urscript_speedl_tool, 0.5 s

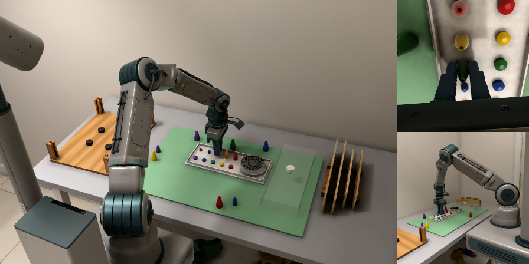R 37 988 1232, 0 100 0, -37 0 -93, 16. Base. Camera 1026, -2 59 81, 100 4 0

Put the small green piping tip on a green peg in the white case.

speedl(in_tool([0.001, 0.001, 0.011, 0.00, 0.00, 0.00]), a=5)
rq_move(184)
set_base([0.000, 0.000, 0.000])
